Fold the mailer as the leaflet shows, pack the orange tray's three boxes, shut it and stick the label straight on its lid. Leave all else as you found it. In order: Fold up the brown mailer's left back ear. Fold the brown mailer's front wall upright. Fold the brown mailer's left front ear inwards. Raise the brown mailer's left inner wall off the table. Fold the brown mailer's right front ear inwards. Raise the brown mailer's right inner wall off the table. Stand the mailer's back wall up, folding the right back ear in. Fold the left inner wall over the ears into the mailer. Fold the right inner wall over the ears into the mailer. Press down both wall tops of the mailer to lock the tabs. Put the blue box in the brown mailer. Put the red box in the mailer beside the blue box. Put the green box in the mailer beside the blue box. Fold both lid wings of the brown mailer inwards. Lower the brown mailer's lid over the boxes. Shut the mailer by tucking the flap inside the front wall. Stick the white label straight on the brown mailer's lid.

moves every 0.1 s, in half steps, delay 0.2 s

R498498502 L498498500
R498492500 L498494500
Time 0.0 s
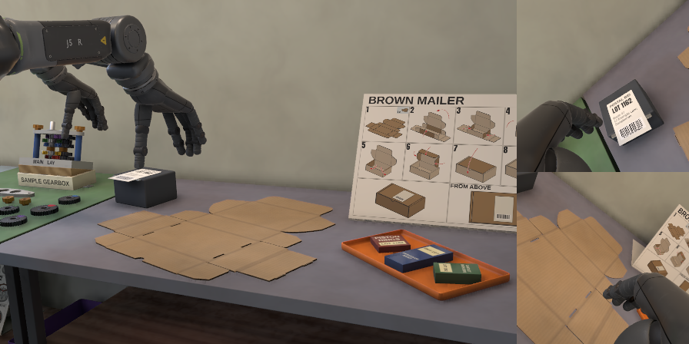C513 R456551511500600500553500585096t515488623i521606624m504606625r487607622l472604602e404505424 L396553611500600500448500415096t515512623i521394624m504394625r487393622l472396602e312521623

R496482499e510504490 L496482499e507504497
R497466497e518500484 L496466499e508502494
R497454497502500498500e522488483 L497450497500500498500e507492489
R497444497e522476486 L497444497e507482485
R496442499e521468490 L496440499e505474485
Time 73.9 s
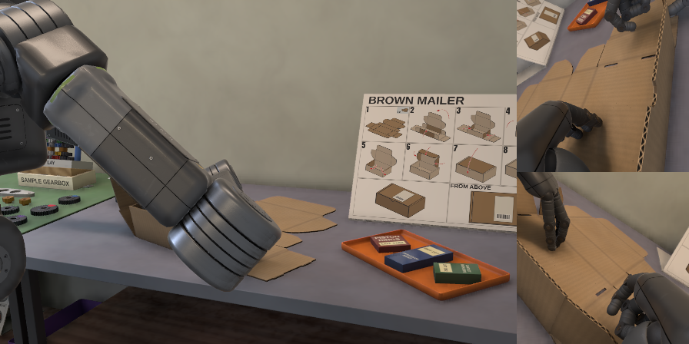C513 R483601527492596525534479592029t516516607i516577608m506544574r490540566l479539559e487555414 L451603568503600500401503510096t515514622i521394624m504390624r487393622l472396602e354534594

R500494545495466497500 Lt500492502i500503501
R495496538496472499500 Lt500489503i500505502m500505501
R491498531496476499500 Lt500487504m500506502
R489498530496478499500 Lt500490503i500502500m500506501
R484500535497472497500t499500500 Lt500492502m500505501
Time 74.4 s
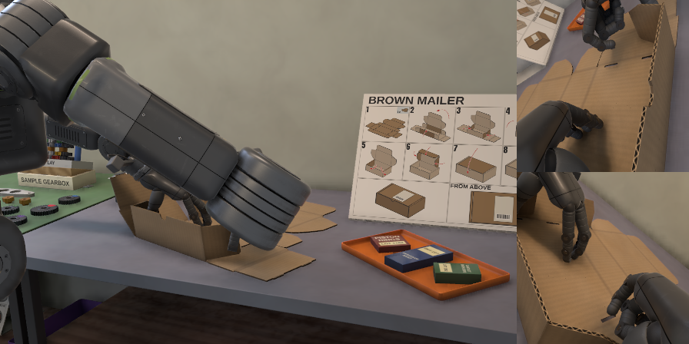C513 R484600537488598518508483598028t517517607i516577608m506544574r490540566l479539559e497548427 L451603568503600500400503510096t515514622i521397625m504390624r487393622l472396602e354534594

R474504541497466497500 Lt500494501i500498499
R464506543497462497500 Lt501495501
R459508538498462498500 Li500497499m500504501
R461508526500468500500 Lt501495502i501496499
R468506515500474500500 Lt500496502
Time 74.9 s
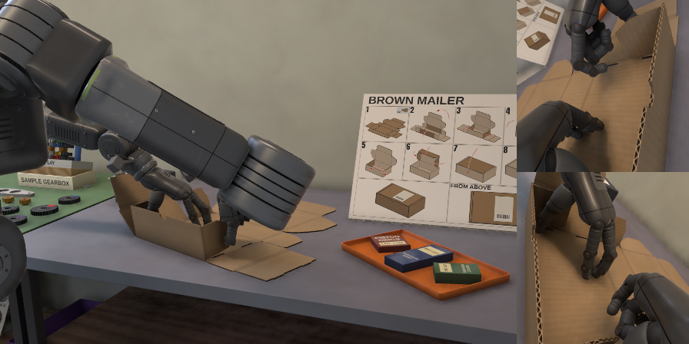C513 R478601545487598512481486597028t515517607i516577608m506544574r490540566l479539559e499547439 L451603568503600500400503509096t515514622i520400626m504391624r487393622l472396602e354534594

R473504508500476502500
R474502506502478502500 Lt500494502
R470502505502474502500 Lt500495502
R460504503502466502500t501500500 Lt500496501
R457504498501464504500
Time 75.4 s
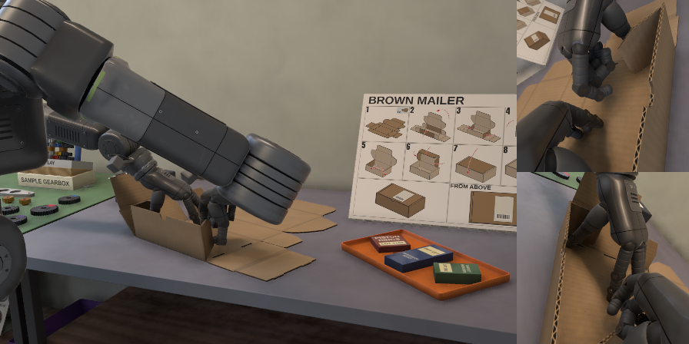C513 R470602549483598509460485591028t515517607i516577608m506544574r490540566l479539559e499547447 L451603568503600500400503509096t515514622i521396625m504391624r487393622l472396602e354534594

R458504495501468504500
R467502492499474504500 Lt500493502i500501500
R473502492500478502500 Lt500491503m500505502
R483500494500486502500e500498508 Lt500493502
Re502496502 Lt500494502i500499500m500504502
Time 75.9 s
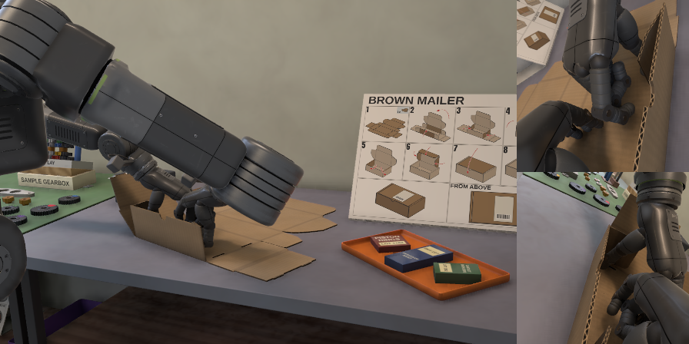C513 R461603547479598504438483577028t516517607i516577608m506544574r490540566l479539559e497550453 L451603568503600500400503509096t515514622i521397625m504391624r487393622l472396602e354534594

Lt500496501m500504501
R500500500500500500500
Rt501500500 Lt500497501
Lt500495502
Lt500492503i500502501m500505502
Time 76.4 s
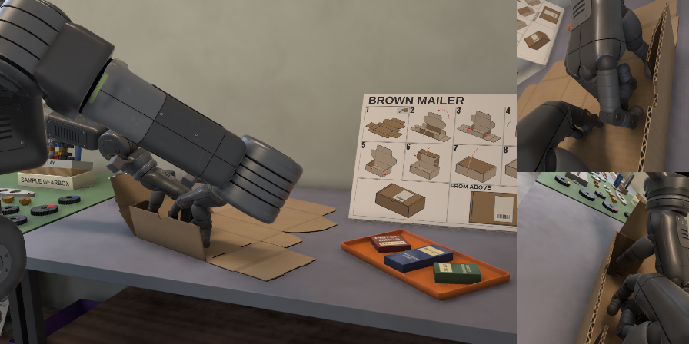C513 R459603547478598504435483574028t516517607i516577608m506544574r490540566l479539559e497549454 L451603568503600500400503509096t515514622i521396625m504391624r487393622l472396602e354534594

hold
Lt500494502i499500500
Lt500495501m500504501
Lt500496501i500499500
Lt500497501
R518498504500508498500 Lt500495502
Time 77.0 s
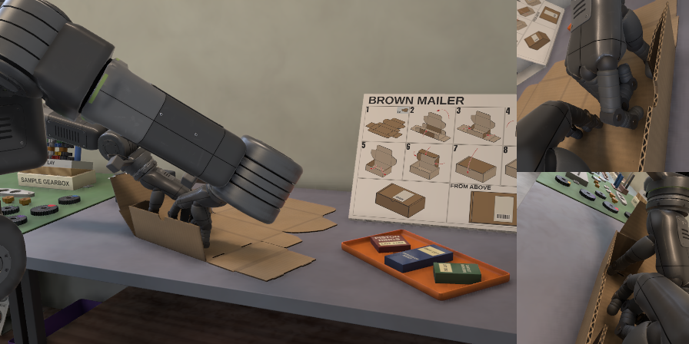C513 R459603547478598504435483574028t516517607i516577608m506544574r490540566l479539559e497549454 L451603568503600500400503509096t515514622i521396625m504391624r487393622l472396602e354534594

R542494512499520496500 Lt500492502i500501500m500505501
R563492510499528496500 Lt500493502i500499500
R570492499500530498500 Lt500495502m500504502
R568496481500528498500
R561496467500524500500 Lt500496501m500503501
